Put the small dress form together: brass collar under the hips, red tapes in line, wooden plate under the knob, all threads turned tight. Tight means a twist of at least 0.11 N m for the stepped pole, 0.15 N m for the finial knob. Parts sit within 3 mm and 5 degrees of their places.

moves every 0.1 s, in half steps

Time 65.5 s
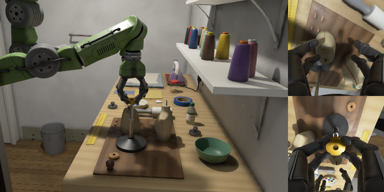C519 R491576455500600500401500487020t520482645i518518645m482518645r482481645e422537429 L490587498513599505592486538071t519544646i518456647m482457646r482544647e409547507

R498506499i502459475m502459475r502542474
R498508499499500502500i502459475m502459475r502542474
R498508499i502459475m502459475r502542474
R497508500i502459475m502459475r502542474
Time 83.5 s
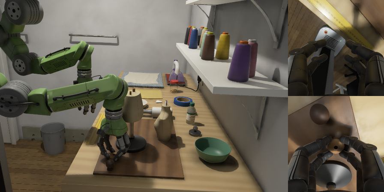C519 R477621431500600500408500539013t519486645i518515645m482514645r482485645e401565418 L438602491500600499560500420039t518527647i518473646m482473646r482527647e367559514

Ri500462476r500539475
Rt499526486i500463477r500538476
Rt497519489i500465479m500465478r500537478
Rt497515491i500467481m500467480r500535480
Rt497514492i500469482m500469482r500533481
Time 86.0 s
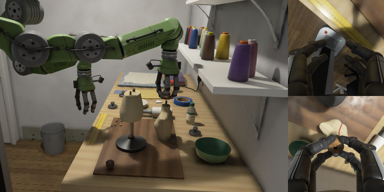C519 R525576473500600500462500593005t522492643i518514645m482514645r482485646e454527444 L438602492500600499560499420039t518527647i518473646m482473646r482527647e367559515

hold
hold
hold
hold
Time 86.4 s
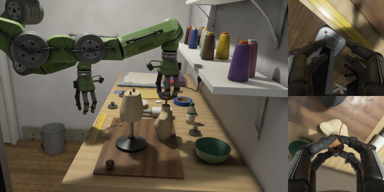C519 R525577472500600500462500593005t522492643i518514645m482514645r482485646e454527443 L438602491500600499560500420039t518527647i518473646m482473646r482527647e367559515

hold
R497502500
R497508500
R498510499i500477489m500477488r500525488
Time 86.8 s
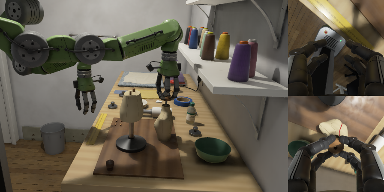C519 R525578472500600500462500593005t522492643i518514645m482514645r482485646e454528443 L438602491500600499560499420039t518527647i518473646m482473646r482527647e367559515

R498510499
R498510499
R496510499
R496510499
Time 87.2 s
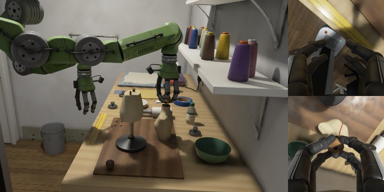C519 R525580472500600500462500593005t522492643i518514645m482514645r482485646e454529443 L438602491500600499560499420039t518527647i518473646m482473646r482527647e367559515

R497510497
R497510497
R497510497
R497510500
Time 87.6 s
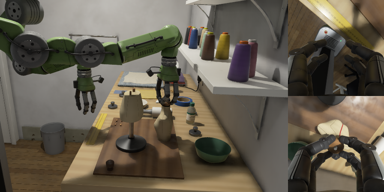C519 R525583472500600500462500593005t522492643i518514645m482514645r482485646e454531443 L438602491500600499560499420039t518527647i518473646m482473646r482527647e367559515

R497510500
hold
R497502497
hold
hold
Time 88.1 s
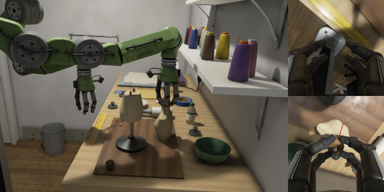C519 R525584472501600500462500592005t522492643i518514645m482514645r482485646e454531443 L438602491500600499560499420039t518527647i518473646m482473646r482527647e367559514

Rt498507496i500480490m500480490r500522489 L504500498496488502500
Rt498498500i500492497m500492497r500510496 L511500496492472504500t500503500i500497500m500497500r500503500
Rt499487503i500507501m500507501r500495500 L519500495486456504500t500504500i500495500m500495500r500504500
R497498497t499483503i500512502m500512501r500490501 L527502496481444505500t500504500r500504500e521504494
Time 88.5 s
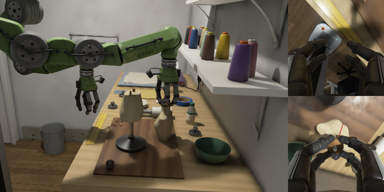C519 R525584472501600500462500592007t522490644i518513645m482514645r482484646e454531443 L440602491499600495570498429041t518529647i518471646m482471646r482529647e369558514

R495480496t498483503i500514502m500513501r500489501e503488500 L528502494478440508500e522508495
R496460489503494500500t497495501i500506501m500505501r500495501e501478493 L528500494477438509500t500502500i500497500m500498500r500503500e515506497
R491450461513476500500t498496500i500505500m500505500r500495500 L528500494477438512500t500504500i500496500m500497500r500504500
R480462429522456502500t499499500m500503500r500498500 L526502493477438512500t500503500i500497500
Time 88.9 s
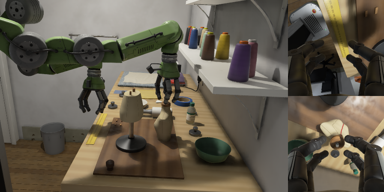C519 R525578470500600504456497590036t519474647i518526647m482525646r482474647e453530440 L447603490498597476596496473051t518533647i518467646m482467646r482533647e373558513

R475482399521444499500i500502500r500498500 L528500492477438512500
R471504381517440496500 L528500492477438515500t500502500i500497500m500497500r500503500
R464526377509440492500 L528500494476440517500t500504500i500496500m500496500r500504500e517508501
R459538380503442490500 L527500496475440518500
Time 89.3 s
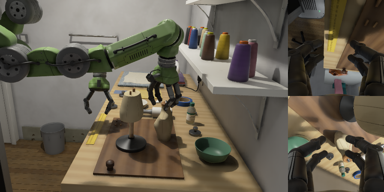C519 R520577450500599516427489567039t518472647i518528647m482528646r482472646e446536425 L453603488501592462599504512056t518536647i518464646m482465646r482536647e376558513

R447548391498444490500 L528500497473440520500t500502500
R435552405495444491500 L528500497475442521500t500502500i500497500m500497500r500503500
R419558423491444492500 L527500499474444522500t500504500i500496500m500496500r500504500
R406558438487446494500 L525500498474444522500t500503500
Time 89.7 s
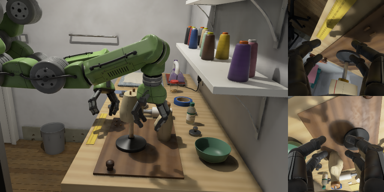C519 R509587429502599515405497532039t518472647i518528647m482528646r482472646e430545416 L459603486507584447583525550063t518539647i518461646m482461646r482539647e379558514

R396560450483448496500 L527500496472444524500
R398556460483450499500 L528500497471444526500t500502500i500498500m500497500r500502500
R415546471483460502500 L530500499471444526500t500504500i500496500m500496500r500504500
R442530483487472503500 L528500497471446526500
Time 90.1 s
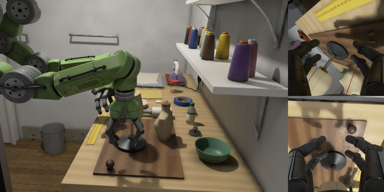C519 R486600418501600503400502494039t518472647i518528647m482528646r482472646e410552415 L467603485518573434546554571070t518543647i518457646m482457646r482543647e380558514

R468516492 L528500497469448529500
R490506497497496503500 L530500499467448530500t500502500i500498500m500497500r500502500
R498502499 L530502499467450530500t500504500i500496500m500496500r500504500
L529502496467450530500t500503500
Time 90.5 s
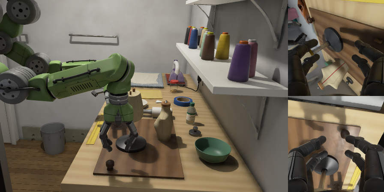C519 R483602417500600500401500488039t518472647i518528647m482528646r482472646e407553415 L474603484529562427504575565077t518547647i518454646m482454646r482546647e380559515

L527500496466452529500
L527500496466452529500t500502500i500498500m500498500r500502500
L528500497465452530500t500504500i500496500m500496500r500504500
L528500497463454532500
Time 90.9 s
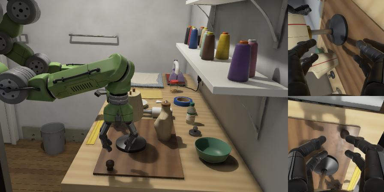C519 R483602417500600500401500488039t518472647i518528647m482528646r482472646e407553415 L480603484540553425471585544082t518549647i518451647m482451646r482549647e379559515

L530500499462454531500
L531502497462454531500m500498500
L529504496459456531500t500504500i500496500m500496500r500504500
L528504497459458531500
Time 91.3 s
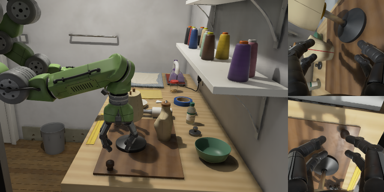C519 R483602417500600500401500488039t518472647i518528647m482528646r482472646e407553415 L488604483555542428439580500090t518553647i518447647m482447646r482553647e379560514

L528502497459456531500
Re500502500 L528502497457458530500e500494497
Re502504501 L529504496456458528500t500502500i500498500m500497500r500502500e503494497
L531506497456458528500t500501500i500499500m500498500r500501500
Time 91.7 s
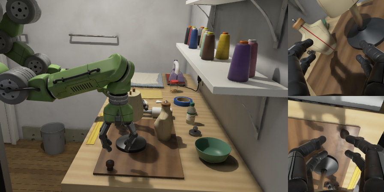C519 R483602417500600500401500488039t518472647i518528647m482528646r482472646e407553415 L495604483568534435430557457096t518556647i518444647m482444646r482556647e380559514

L531508497456458528500t500503500i500497500m500496500r500503500
L531508497456460526500t500501500i500498500m500498500r500502500
L529506496454460524500t500505500i500495500m500495500r500505500
L528508494455460523500
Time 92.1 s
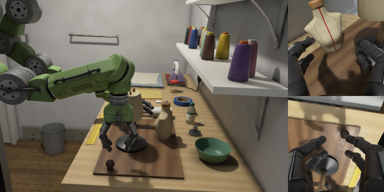C519 R483602417500600500401500488039t518472647i518528647m482528646r482472646e407553415 L502606482579529446440523424102t518559647i518441647m482441646r482559647e381559513

L521508497463468519500t500503500
L515504497474478512500m500499500
L508500499485488506500
hold
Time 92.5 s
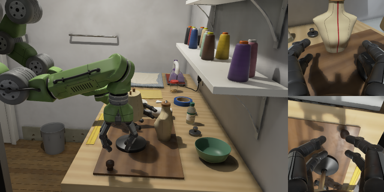C519 R483602417500600500401500488039t518472647i518528647m482528646r482472646e407553415 L507607482585528455453500412108t518562647i518439647m482438646r482561647e382559513

hold
hold
L508500494t500502500i500497500m500498500r500503500
L519504490
